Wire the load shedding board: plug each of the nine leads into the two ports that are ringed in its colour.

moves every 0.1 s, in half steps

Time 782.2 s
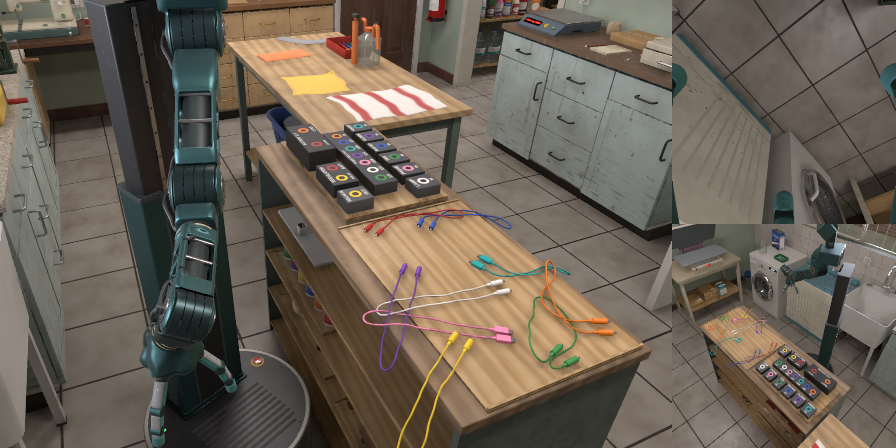C532 R437691404500600500574500433148t500416653i573542653m427542653e441619457

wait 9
R500498500
R500494500504494498500t500506500i495497500m505497500
R500488500508486498500t500512500i490494500m510494500
R499482498511474495500i490494500m510494500
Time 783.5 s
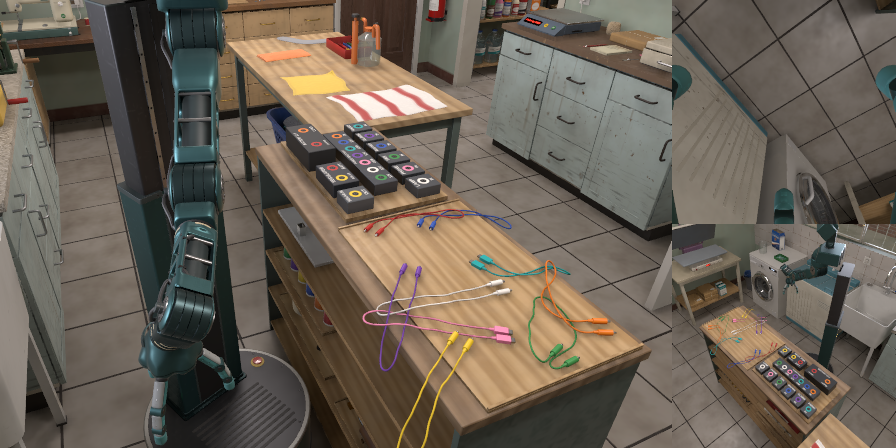C532 R437690404501600503578501437140t500422653i568539653m432539653e441618455

R499480498514466491500t500509500i491495500m509495500
R499480498514464493500t500506500i491495500m509495500
R500480500513464494500t500505500i491495500m509495500
R500482500511470495500t500505500i491495500m509495500
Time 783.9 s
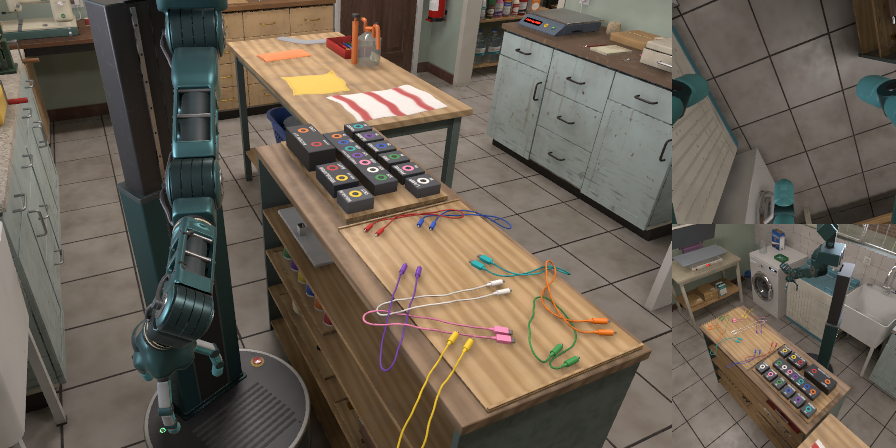C532 R437685404504599514592502460116t500432653i556533653m444533653e442615453

R500488500507480497500t500507500i491495500m509495500
R502492499504490498500t500508500i490495500m510495500
R502498499502496499500t500508500i490494500m510494500
R500500500t500508500i490494500m510494500
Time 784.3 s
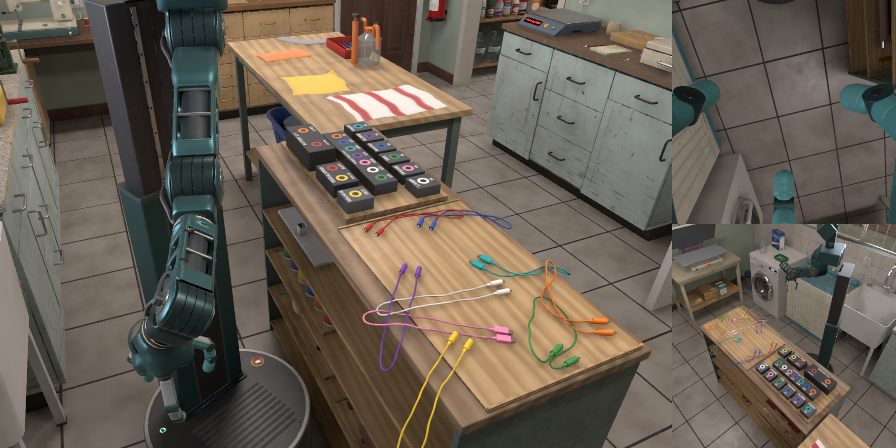C532 R437684404504598518595501469094t500440653i546526653m454526653e442613452

Rt500508500i490494496m510494496
Rt500508500i490494491m510494491
Rt500508500i490494487m510494487
Rt500511496i490494487m510494487
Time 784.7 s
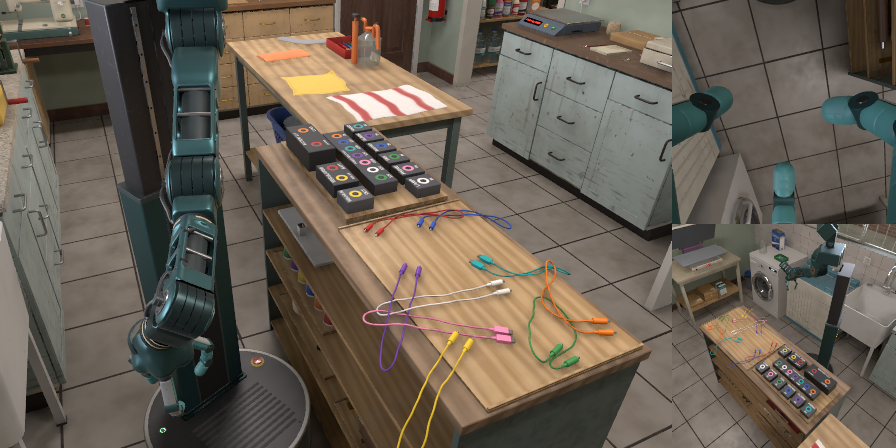C532 R437684404504598518595501469067t500450653i533519645m467519645e442613453

Rt500512491i491495491m509495491
Rt500512488i491495496m509495496
Rt500512487i492496499m508496499 B500500502
Rt500511492i495497500m505497500 B500500509
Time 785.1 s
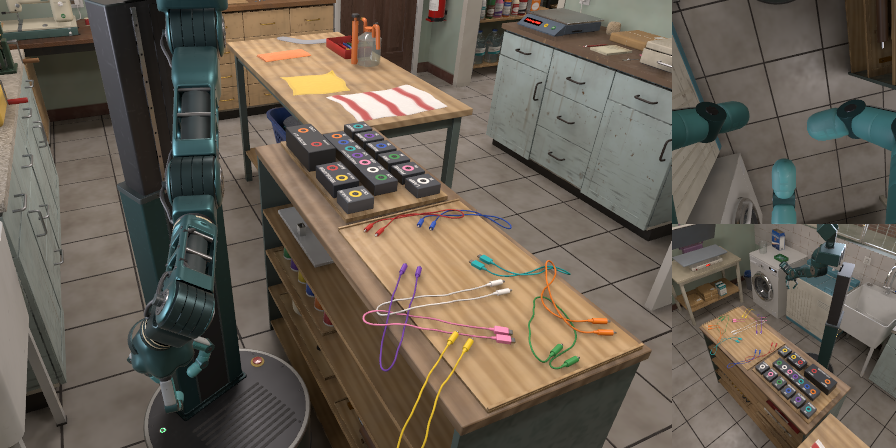C532 R437684404504598518595501469041t500465641i522513637m478513637e442613453

Rt500508496 B500500518
Rt500506499 B501500527
R503500501t500505499 B501500535
R504500500t500499501i499500500m501500500 B501500543
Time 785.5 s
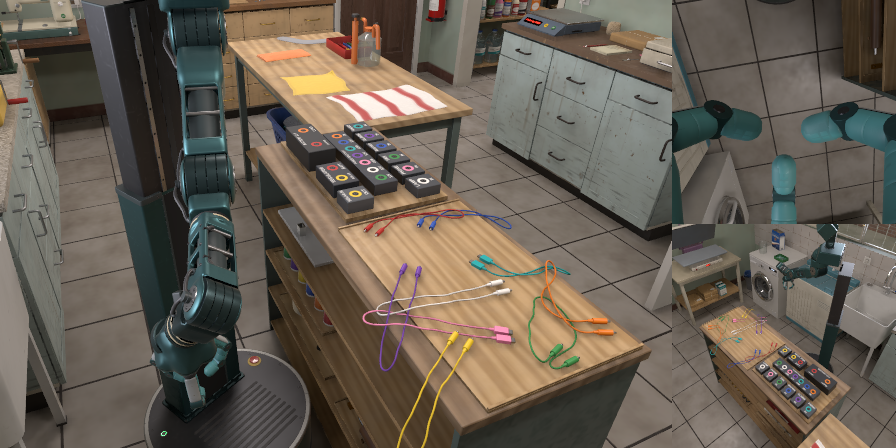C532 R447684406503598518597501477031t500475637i520511637m480511637e449613455

Rt500503500 B501500551
B501500557
B501500563
B501500568
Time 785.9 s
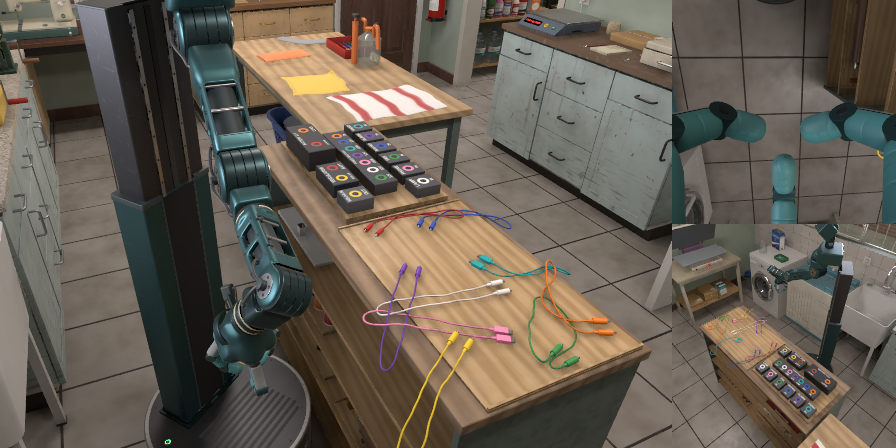C532 R470684413500598519600501494028t500477637i519511637m481511637e463613461

R502500502 B502500572
B502500575
B502500579
B501500581
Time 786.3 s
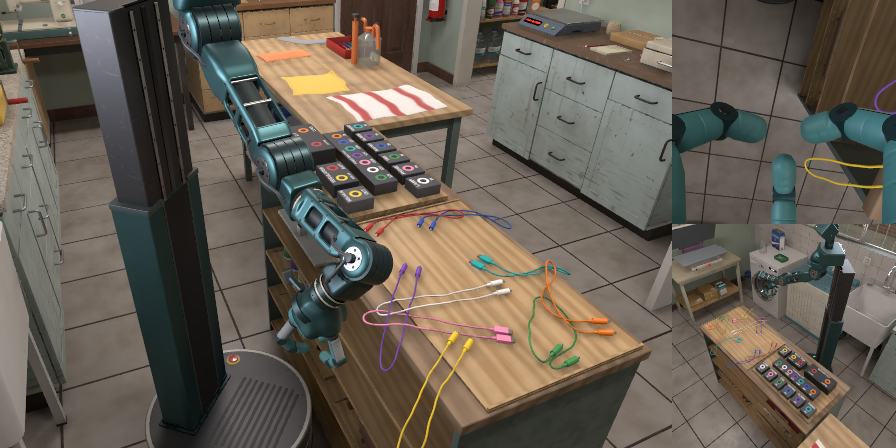C532 R498684428496598518599501516028t500477637i519511637m481511637e480613473

B501500582
B502500581
B502500580
B502500578
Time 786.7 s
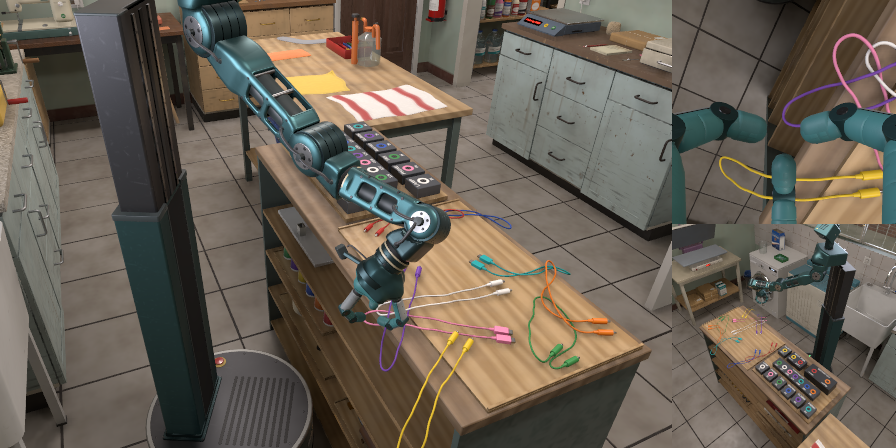C532 R520684448492598517593501537028t500477637i519511637m481511637e495613490

B502500575
B501500571
B501500566
B501500560
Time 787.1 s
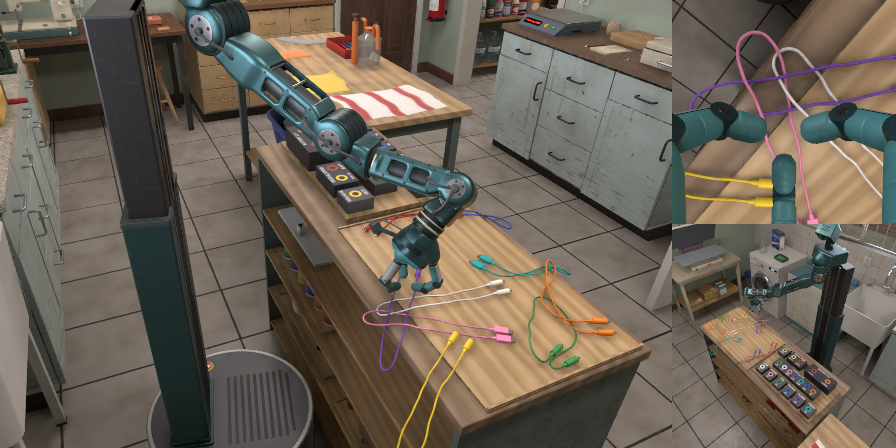C532 R540684476488598514581501559028t500477637i519511637m481511637e504613508

R498498499 B501500553
B501500547
R499500497 B501500540
B501500531
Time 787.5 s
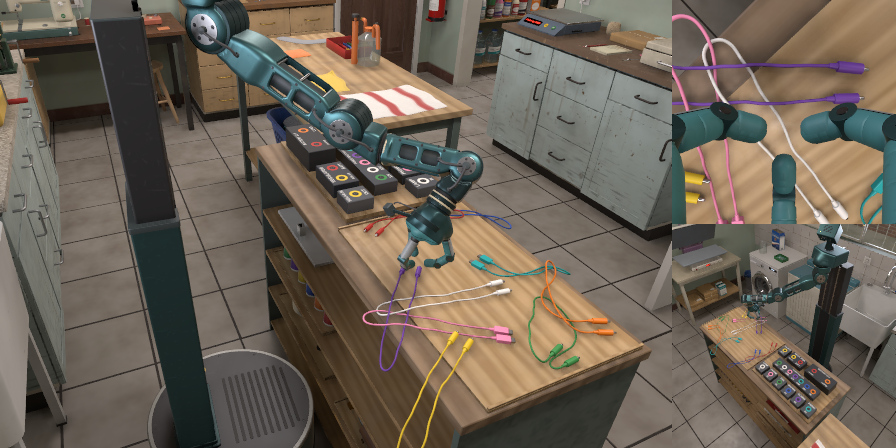C532 R548684492486598512572501569028t500477637i519511637m481511637e508613521

B501500522
R498500499 B500500514
R500500497
hold
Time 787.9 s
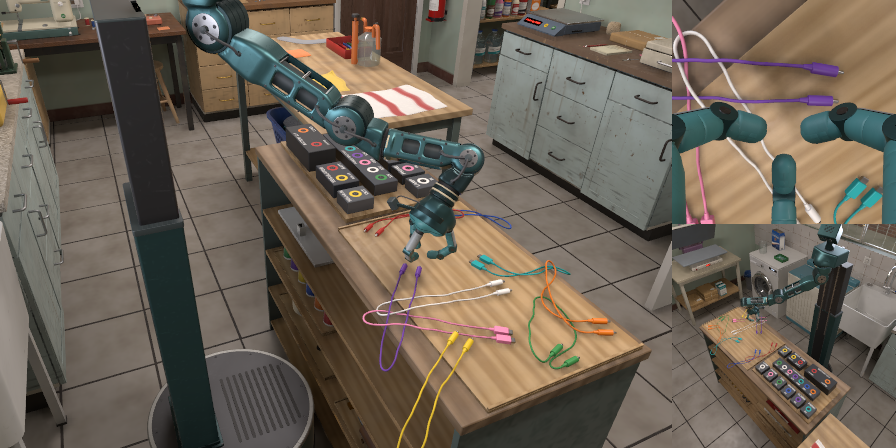C532 R550684500485598511567502574028t500477637i519511637m481511637e509613525

hold
hold
hold
hold
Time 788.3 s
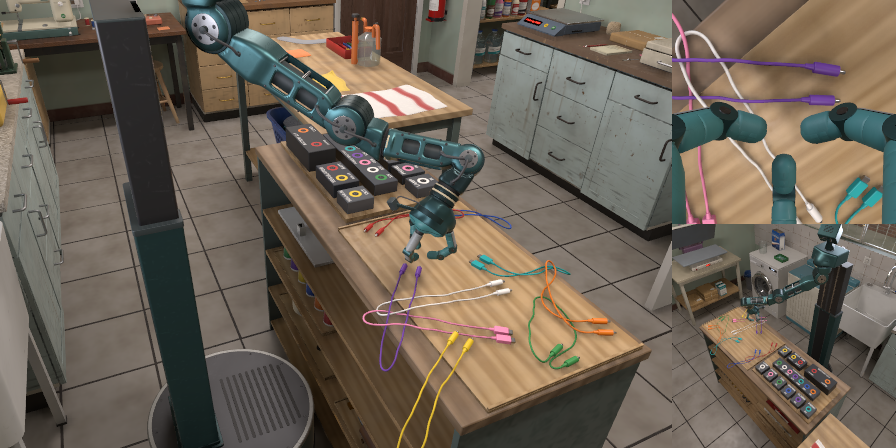C532 R550684500486598512568501574028t500477637i519511637m481511637e509613525

E492500
E470500
E444500
E429500
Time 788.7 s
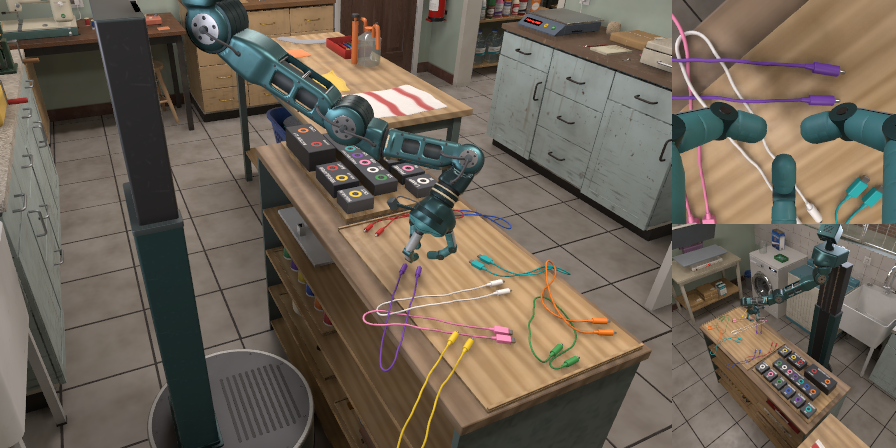C532 R550684500486598512568501574028t500477637i519511637m481511637e509613525

E436500
hold
hold
hold
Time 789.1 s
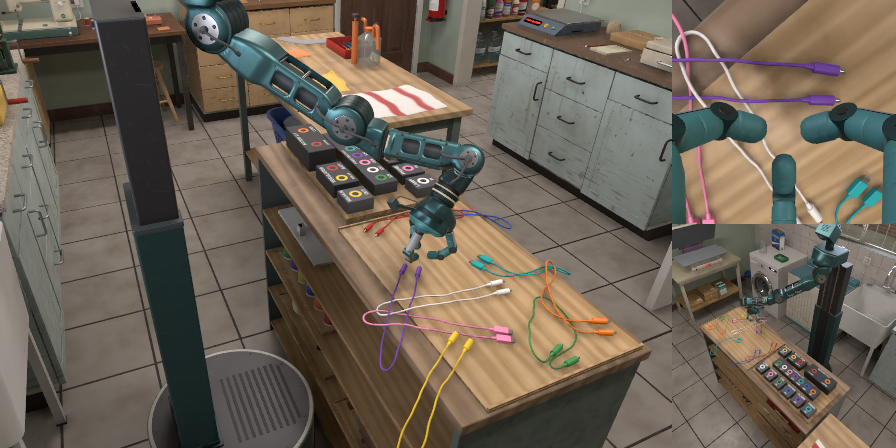C532 R550684500486598512568501574028t500477637i519511637m481511637e509613525

hold
hold
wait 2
R499480502506486507500
R499462508513472511500
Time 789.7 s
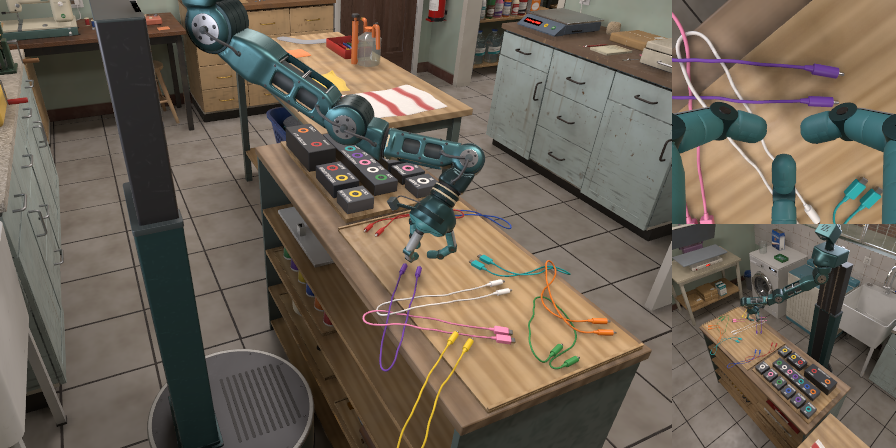C532 R550682500483598513565501576028t500477637i519511637m481511637e509612525

R499468530516460515500
R494486555519452518500
R491502574519448518500
R490512582517446517500
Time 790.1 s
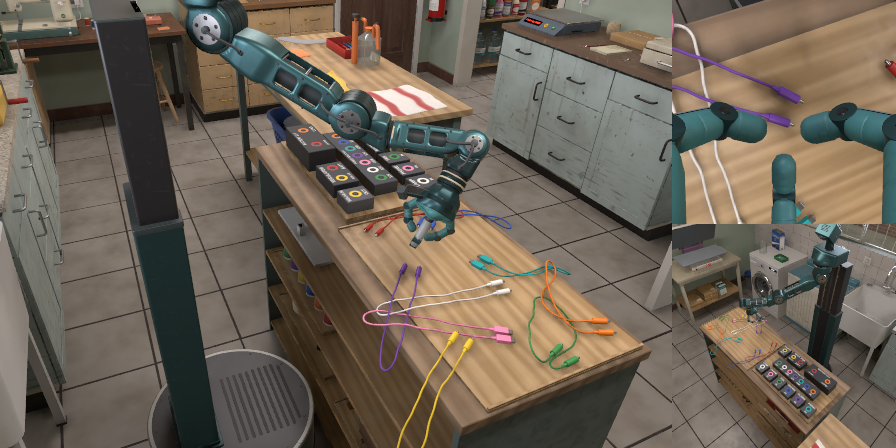C532 R549678510466593517535496594028t500477637i519511637m481511637e511612531

R488516586516446515500
R488516586513446511500
R486516587511444511500
R488516587511444511500
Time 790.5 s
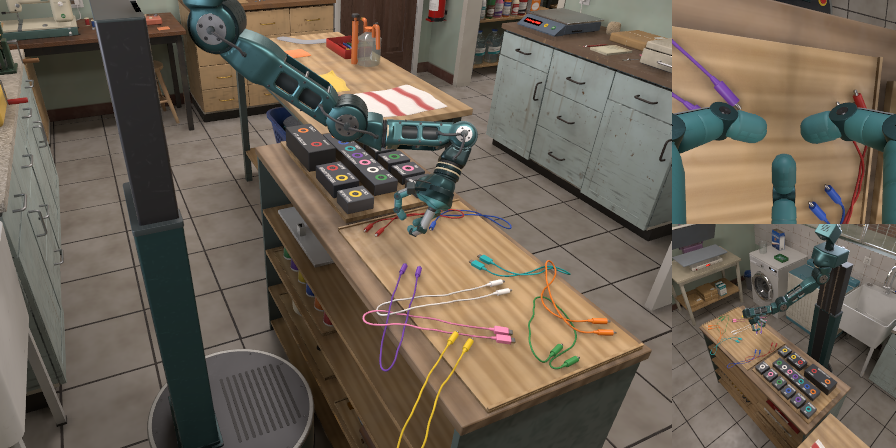C532 R546681529451587508494488599028t500477637i519511637m481511637e507620544

R487516589510444506500
R486516591510444502500
R484516592510444497500
R483516594510442495500
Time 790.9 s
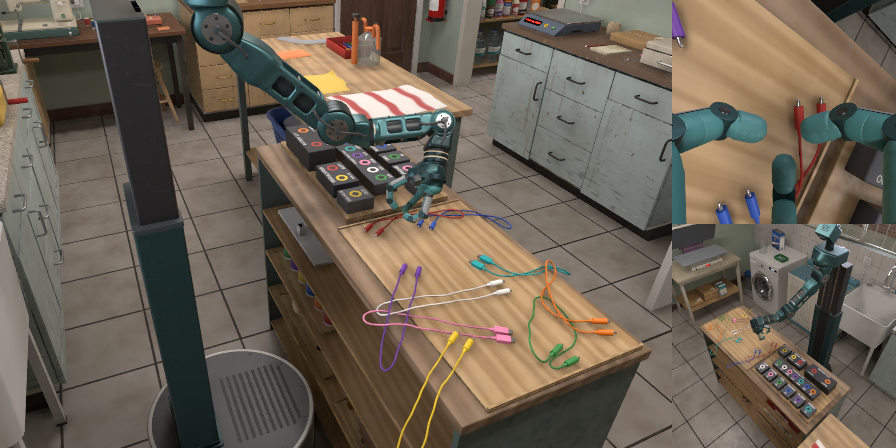C532 R543685549449586492454481586028t500477637i519511637m481511637e499629557

R482516596511442494500
R484518592511446494500
R485524567508460497500
R487526538505474498500
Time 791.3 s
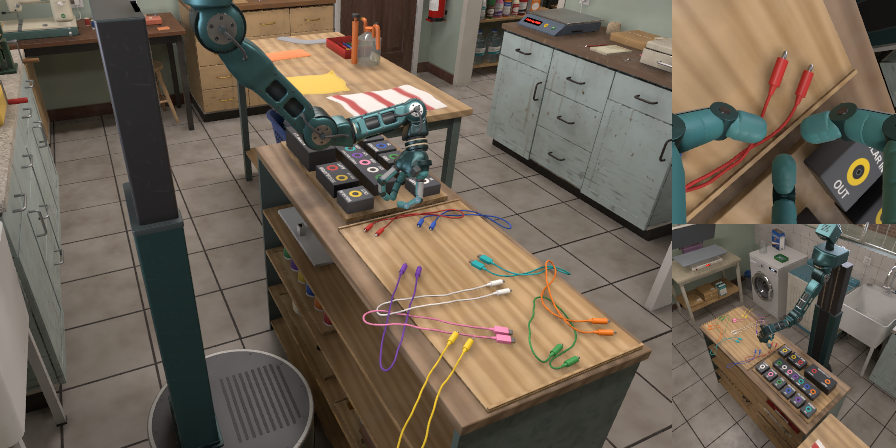C532 R539689567458589479423478560028t500477637i519511637m481511637e488636565

R492518514504486500500
R497506501
hold
hold
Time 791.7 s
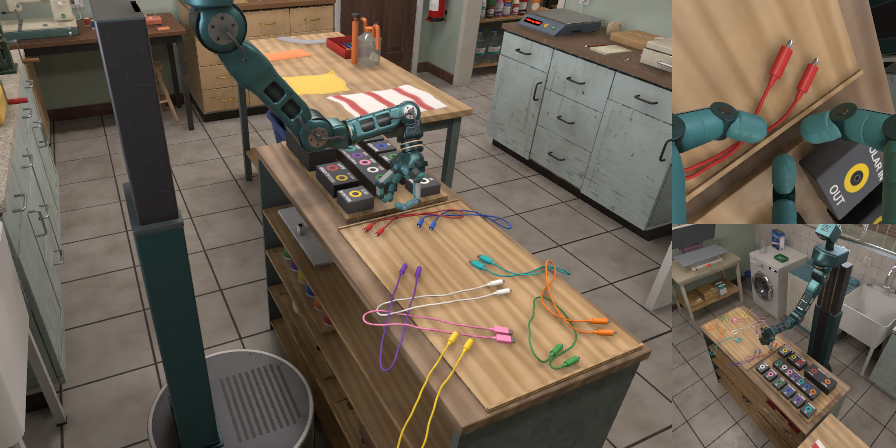C532 R538691569460589478420477555028t500477637i519511637m481511637e486637566

R496514473
R490526449
R490520460
hold
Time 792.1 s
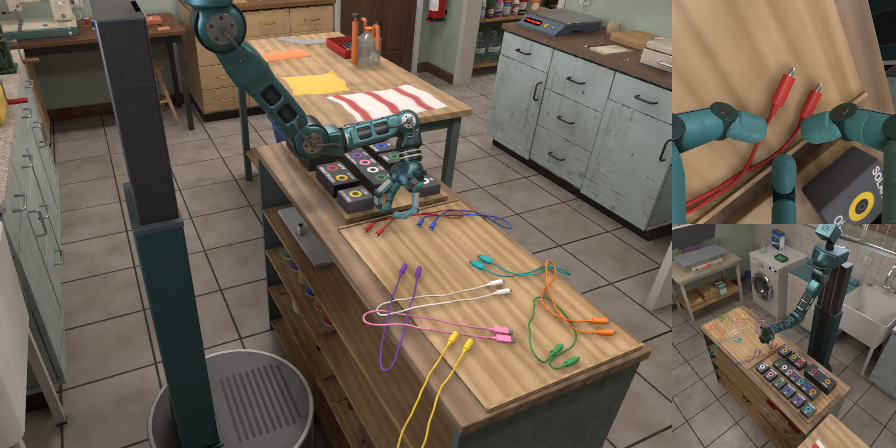C532 R537695562460589479420477555028t500477637i519511637m481511637e484640562

hold
hold
hold
R500500500
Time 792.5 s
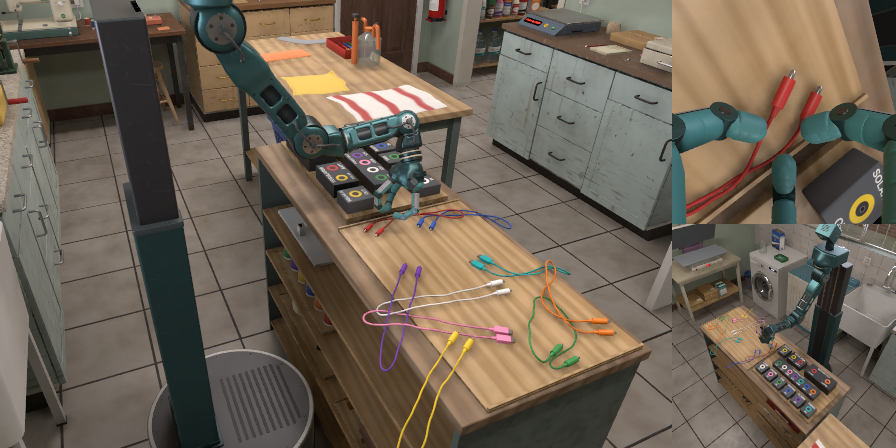C532 R537695562460589478420477555028t500477637i519511637m481511637e484640562

R495512492
R486530480500498500500
R483540478500496500500
R489538489
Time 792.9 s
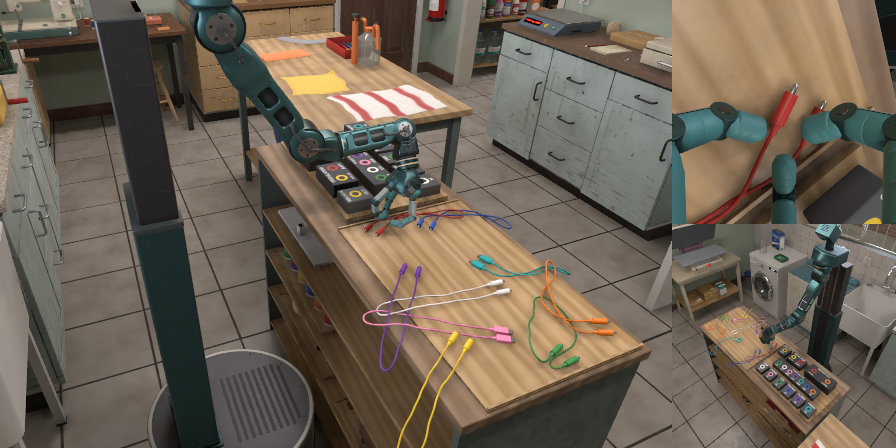C532 R535700559460589478419477554028t500477637i519511637m481511637e481642560

R496528499
R500518500
R497510501
R492502503
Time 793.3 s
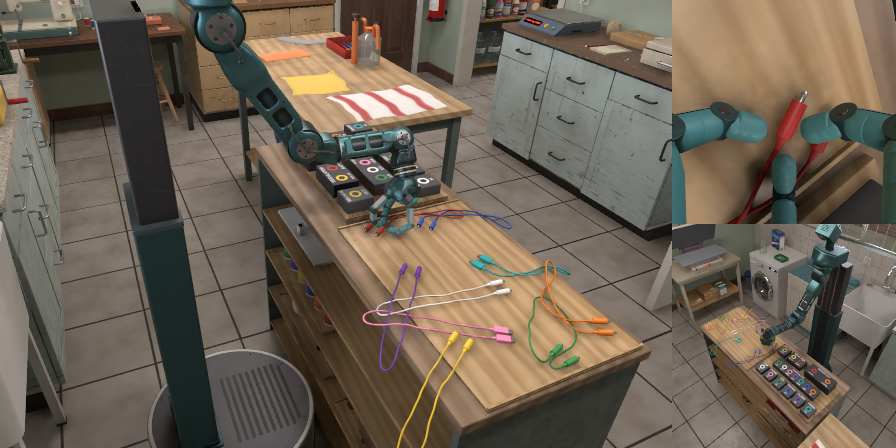C532 R534705558460589478419477554028t500477637i519511637m481511637e480642560

R492500505
R495502502
hold
R500502500
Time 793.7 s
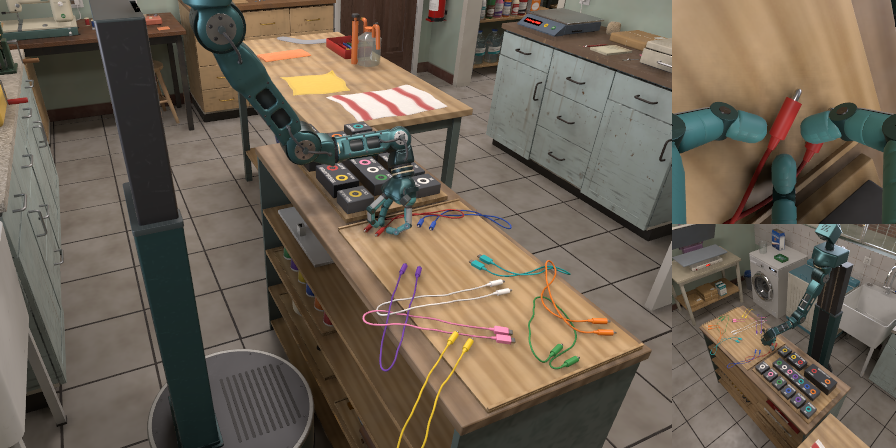C532 R533705559460589478419477554028t500477637i519511637m481511637e479643560

Rt500502500i497499500m503499500
Rt500505500i496497500m504497500
hold
Rt500505500i495497500m505497500
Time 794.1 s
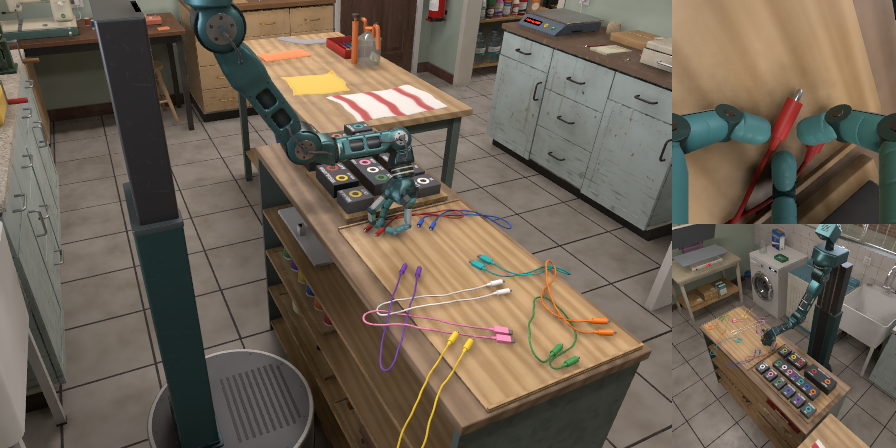C532 R533705559460589478419477554021t500481637i516509637m484509637e479643560

Rt500504500i495497500m505497500
Rt500504500
Rt500504500i495497500m505497500
Rt500505500i495497500m505497500
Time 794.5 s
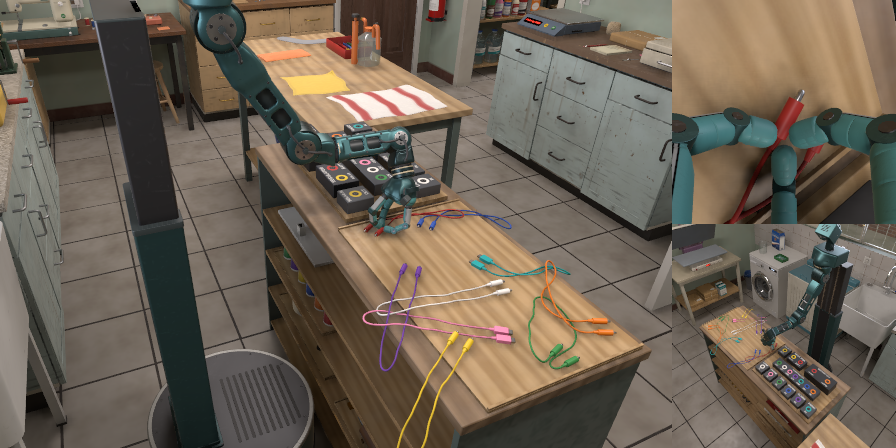C532 R533705559460589478419477554010t500486637i511506637m489507637e479643560

Rt500499500m500500499
Rt500498499i495497499
Rt500501499i499500500m502499499
Rt500505498i498499498m505497498
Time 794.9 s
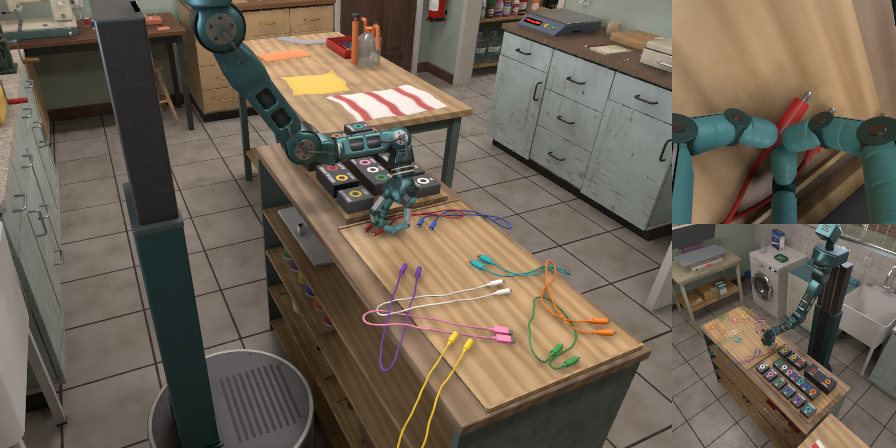C532 R533705559460589478419477554006t500486636i506504636m489506636e479643560

Rt500507497i496498496m508496496
Rt500504498i497498497m505497497
R500500500i497498498m505497497
R500496500t500502499
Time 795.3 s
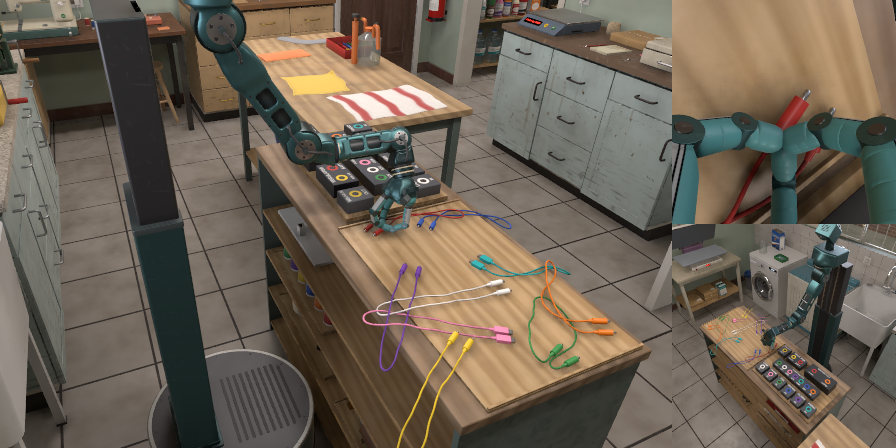C532 R533705559460589478419477554000t500491635i506503635m493504635e479643560

R500492500t500503501i498499501m503498501
R500488500i498499501
R500484500t500504501
R500480500t500501499i498499499m502499498
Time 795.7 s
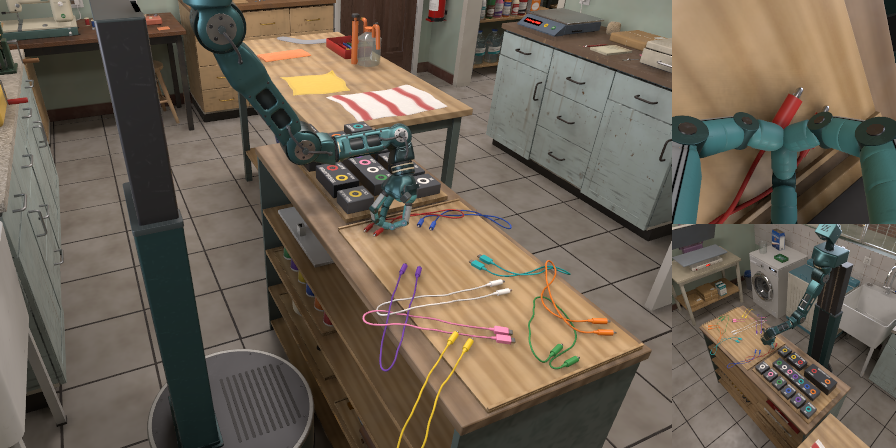C532 R533703559460589478419477554000t500491637i507504637m493504638e479643560

R500474500t500504497i495497496m506497495
R500478500t500505496i493496495m508496494
hold
Rt500503498i496498498m505497497
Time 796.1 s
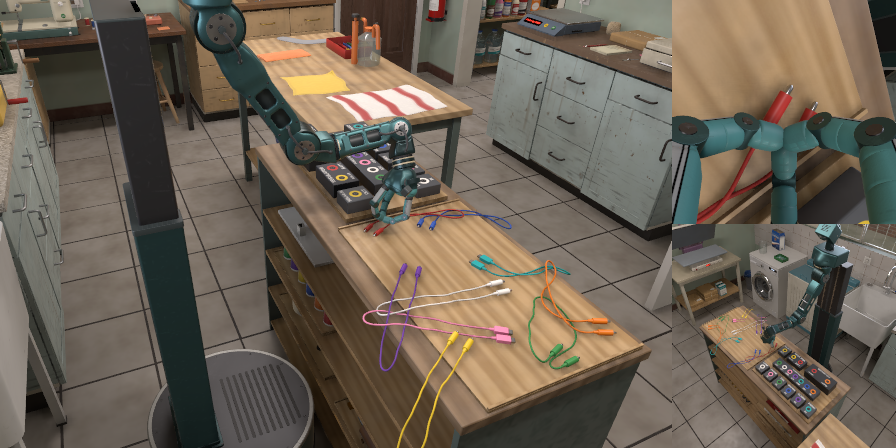C532 R533699559460589478419477554000t500492637i506503637m493504637e479643560

R500500500
Rm504498497
R502498501i497498497
R518484509t500499499i501500499m500500498
R533470519t500492500i508505500m493504499
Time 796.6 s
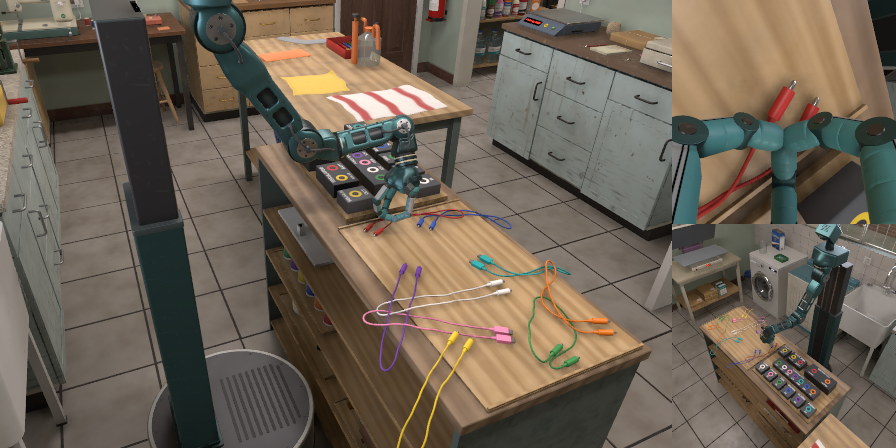C532 R534697560460589478419477554000t500491637i506504637m493504637e481642561

R528474517t500487500i513507500m488507499
Rt500488500i512507500m488507500
hold
hold
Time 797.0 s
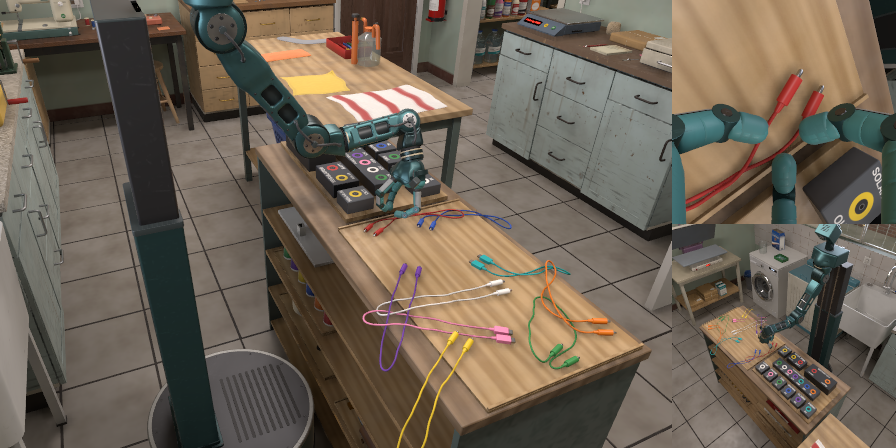C532 R538694562460589478419477554027t500478637i519511636m481511637e484639562

Rm499500500
hold
R499504497500502500500
R482522485500510500500
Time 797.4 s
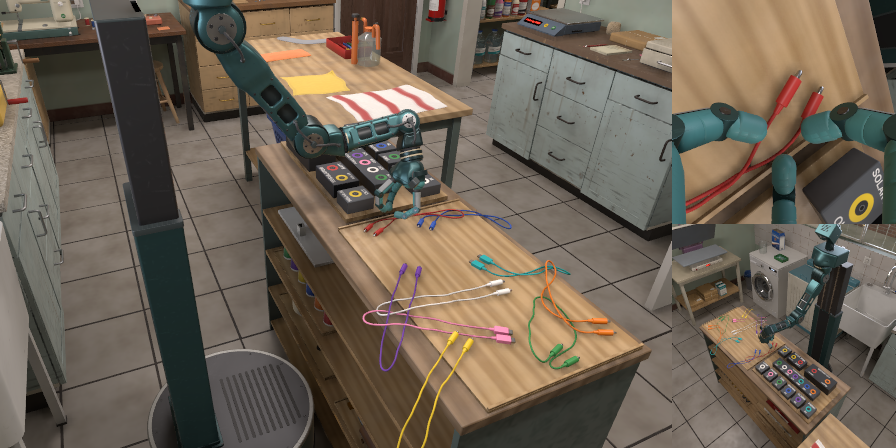C532 R537695561460589478420477555028t500478637i519511636m480511637e484639562

R464542471500518500500
R469544475500514500500
R487536489500506500500
R498524499
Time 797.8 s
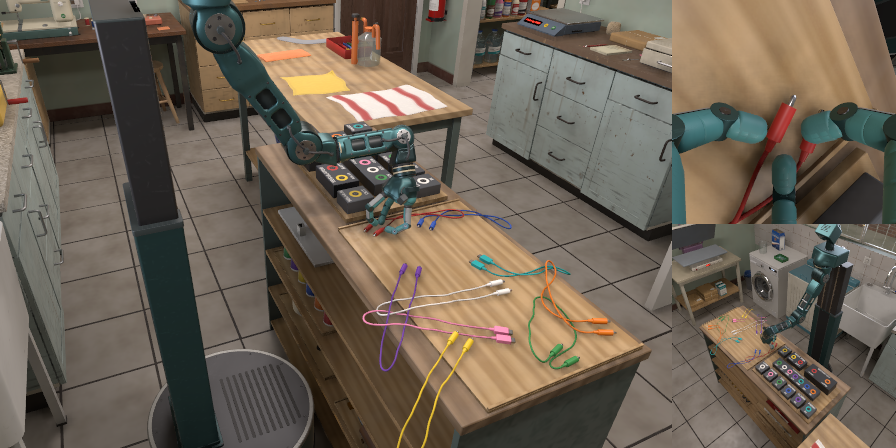C532 R532704557458589482425477561028t500478637i520511636m480511637e480642559

R501514503
R500506504
R497502507
hold
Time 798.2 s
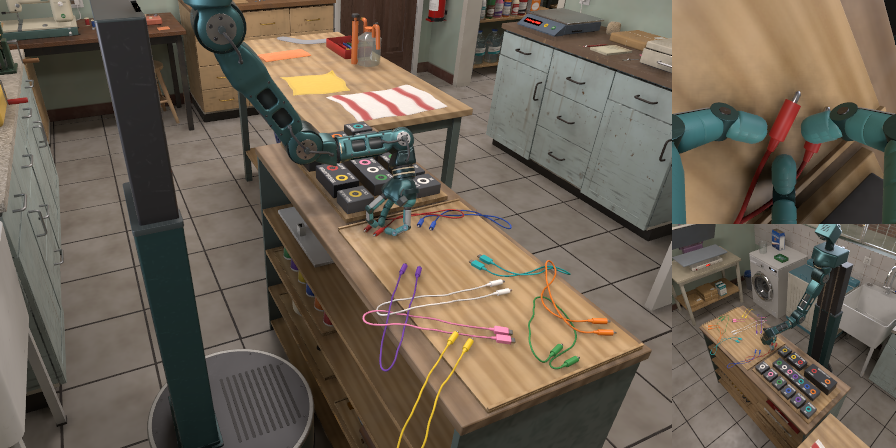C532 R532705559458589482424477561028t500478637i520511636m480511637e480642559

R499502502
Rt500503500i498499500m502499500
Rt500506500i496498500m504497500
hold
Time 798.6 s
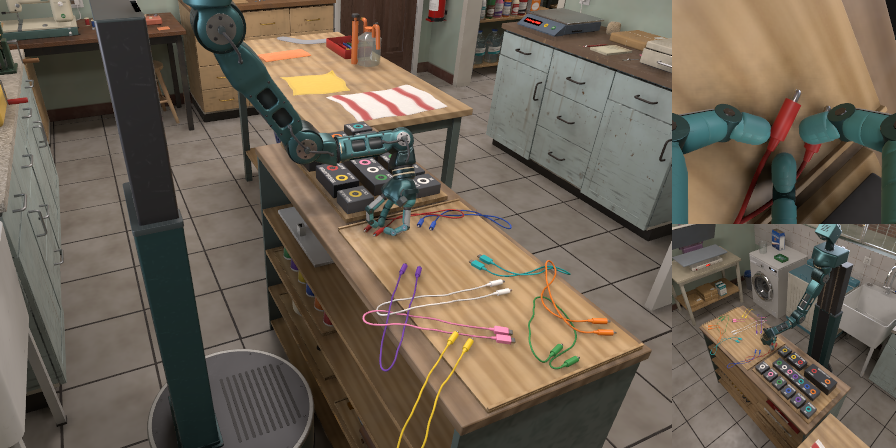C532 R532705559458589482424477561023t500481637i517510637m483510637e480642560

Rt500504500i496497500m504497500
R498500499t500504500i496497500m505497500
Rt500504500i496497500
Rt500504500i496497500m505497500
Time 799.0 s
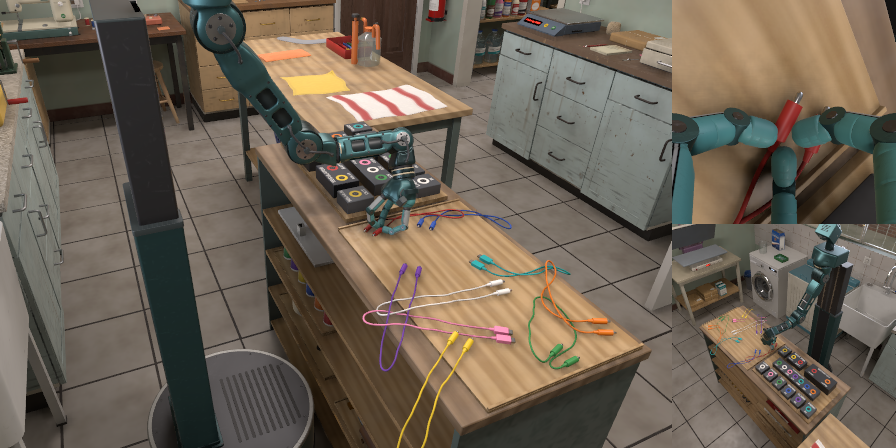C532 R532705558458589482424477561012t500486637i513507637m487507637e480642560

Rt500499500i496497500m501500500
Ri496497500
Ri495497500
Ri495497500
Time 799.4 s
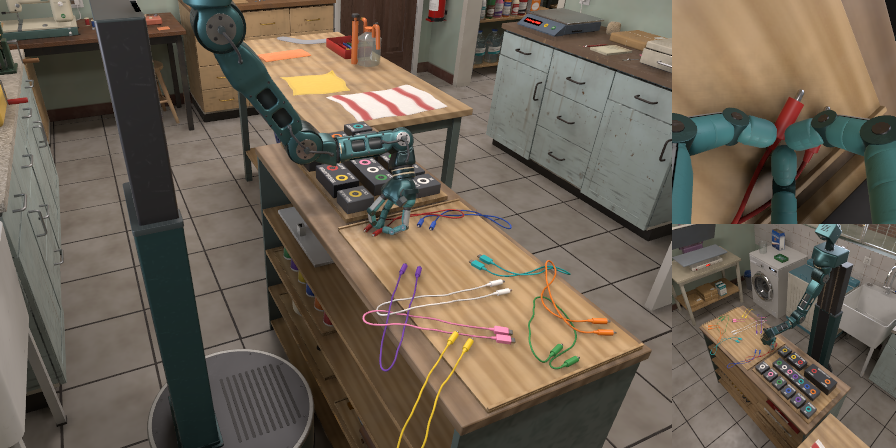C532 R532705558458589482424477561009t500485637i508505637m488507637e480642560

Ri495497500
Rt500502499i499499499m503498499
Rt500505498i497498497m506497497
Rt500505498i497498497m507496496
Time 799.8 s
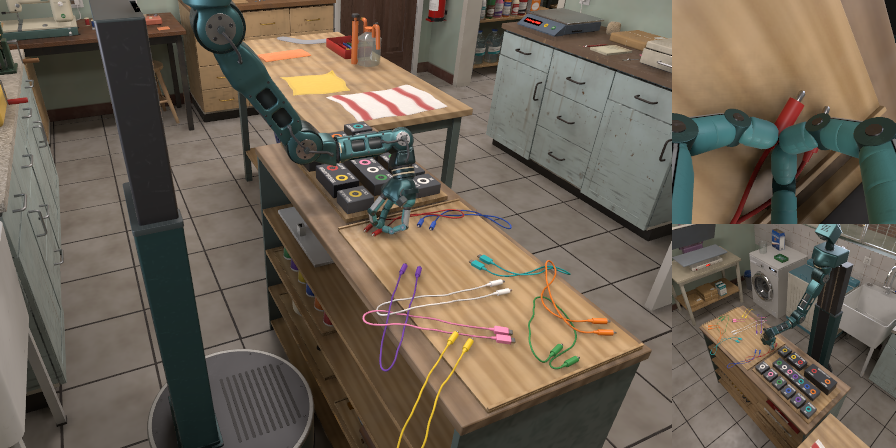C532 R532705559458589482424477561003t500487636i505503635m491505636e480642560

Ri498499498m504497497
Rt500501500i499499500m502499499
R500498500
R500494500
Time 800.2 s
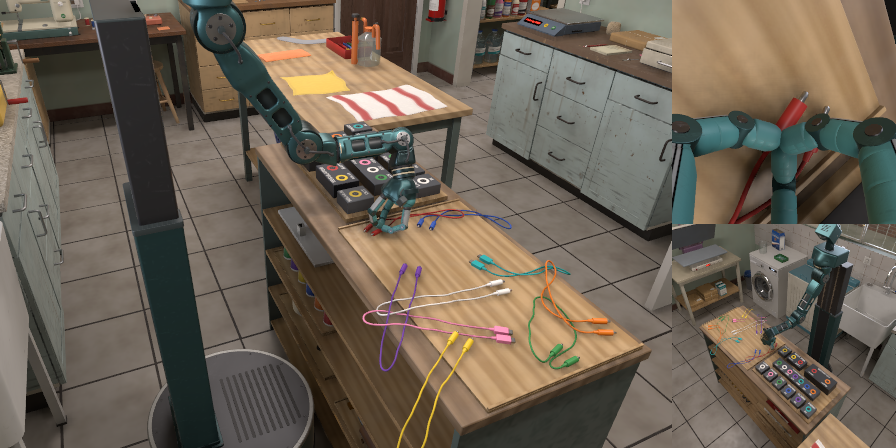C532 R532705559458589482424477561001t500489636i505503635m491505636e480642560

R500488500t500501500
R500484500t500501501i500500501m501500501
R500480500t500504501i499499501m504498501
R500474500t500505501
